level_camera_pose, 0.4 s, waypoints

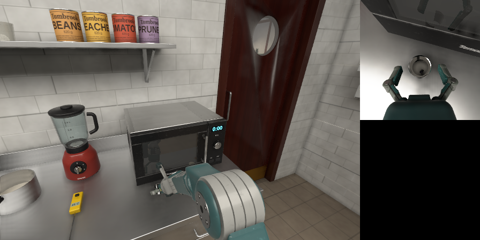R -98 602 594, -46 71 53, 75 -1 66, 70. Base. Head 5 23. Camera 1519, 0 39 92, 100 0 0
R475651398454571553575499566070 B500500500 E500500

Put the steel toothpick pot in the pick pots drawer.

R476650398454571553575499566033
